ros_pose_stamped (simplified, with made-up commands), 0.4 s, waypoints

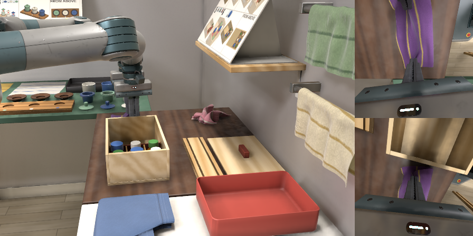R 558 121 39, 1 0 -100, -100 -10 -1, 2. L 548 283 43, 1 1 -100, -99 -10 -1, 2. Base. Camera 476 -1122 532, 18 92 -35, 98 -19 0
right_pose: {position: {x: 0.5576, y: 0.1207, z: 0.0391}, orientation: {x: -0.740, y: 0.672, z: -0.004, w: 0.002}}
right_gripper: {position: 0.0018}
left_pose: {position: {x: 0.5475, y: 0.2832, z: 0.0429}, orientation: {x: -0.742, y: 0.671, z: -0.001, w: 0.005}}
left_gripper: {position: 0.0017}
base: {forward: 0.0000, left: 0.0000, turn_left: 0.000}

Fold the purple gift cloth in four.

right_pose: {position: {x: 0.5782, y: 0.1210, z: 0.0232}, orientation: {x: -0.740, y: 0.672, z: -0.005, w: 0.004}}
right_gripper: {position: 0.0000}
left_pose: {position: {x: 0.5695, y: 0.2843, z: 0.0244}, orientation: {x: -0.742, y: 0.670, z: -0.002, w: 0.006}}
left_gripper: {position: 0.0035}
